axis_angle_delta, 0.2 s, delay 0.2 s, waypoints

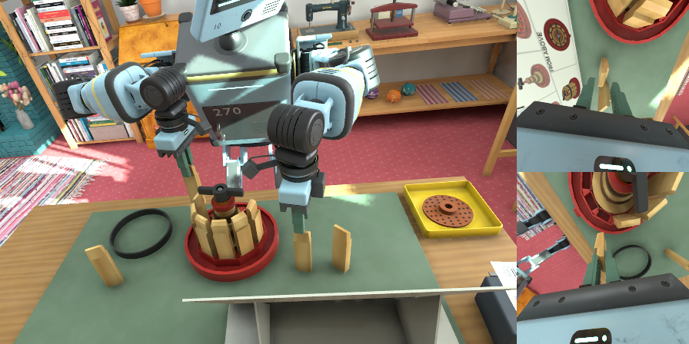R 494 -90 187, 0 -1 -100, 97 -22 0, 10. L 660 174 170, 0 0 -100, -97 23 0, 30. Base. Camera 1116 170 644, -79 -11 -60, -6 99 -12

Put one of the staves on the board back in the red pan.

right position: -2.0 8.0 0.3; rotation: 0.03 0.00 1.00 13.2; gripper: 0.0
left position: 0.0 -0.1 0.0; rotation: 0.00 -0.34 -0.94 0.1; gripper: 2.9
base: 0.1 0.1 0.0
